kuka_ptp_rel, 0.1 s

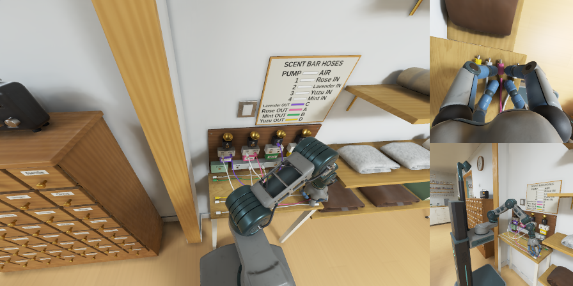R joints -9 78 51 92 3 23 145, 380 -441 21, 4 -25 -97, -81 56 -17, 26, tips 0 -23 157, 23 0 158, 0 22 157, -22 0 157. Torso joints 550. Base. Camera 23 155 810, 75 -8 -66, -11 -99 0

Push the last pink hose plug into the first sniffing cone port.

GRIP(27.6)
